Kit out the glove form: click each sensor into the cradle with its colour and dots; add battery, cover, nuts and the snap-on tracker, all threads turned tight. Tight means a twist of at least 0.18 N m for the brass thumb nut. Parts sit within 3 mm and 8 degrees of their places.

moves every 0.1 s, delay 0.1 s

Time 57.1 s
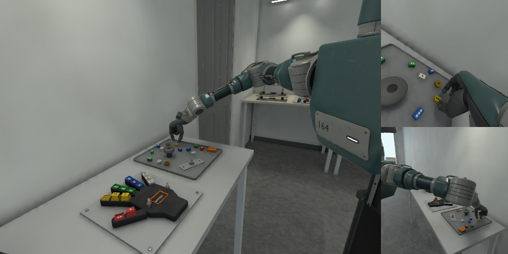C518 R478591473494600504419493559010t515529624i515565626m506544574r490540566l479539559e578510464

hold
hold
R501506499
R501512499t500502500i500497500
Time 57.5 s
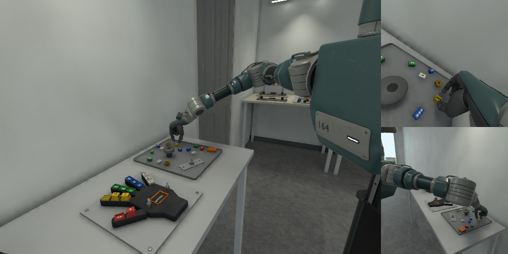C518 R478591473494600504419493559010t515529624i515565626m506544574r490540566l479539559e577510464

R501511499t500504500i500495500
R501506499i500495500
Rt500504500i500494500
Rt500504500i501494500
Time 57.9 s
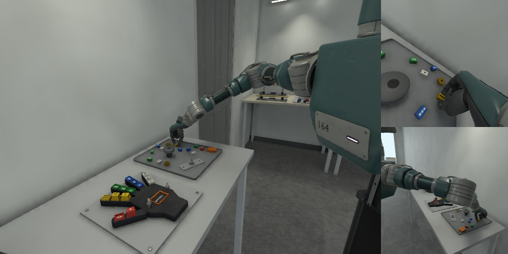C518 R478596473494600504419493559005t515532624i516561626m506544574r490540566l479539559e576511464

Rt500500499i500498499
Rt501504499i501494498m500500499r500500499l500500499
R500498499t501509497i502491496m500500497r500500497l500500497
R500490498t501510497
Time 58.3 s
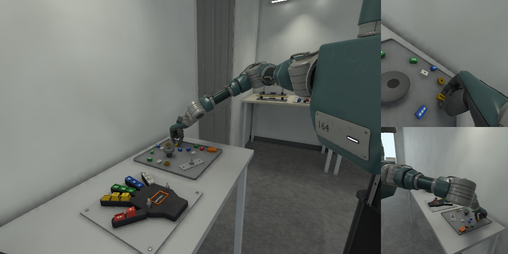C518 R478596473494600504419493559004t515532624i516558625m506544574r490540566l479539559e576511464

R500479496500499500500t501511497i501491497m500500497r500500497
R496469486500494500500m500500497r500500497l501501498
R490466473500488500500m500500497l501501498
R483475458500480500500t501509497m500500497r500500497l501501498
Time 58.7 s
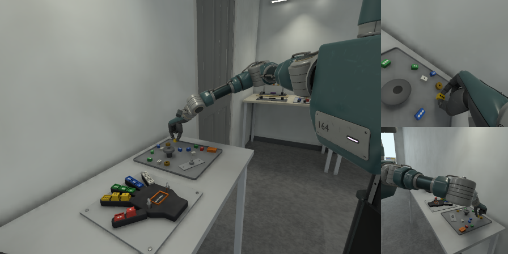C518 R476586469494600504416493554002t515534624i516558625m506544570r491540562l479540556e578510464

R478487448500474500500m500500497r500500497l500500498
R475495443500468500500
R476498443500464500500m500500497r499501497l500500498
R476499443500463500500
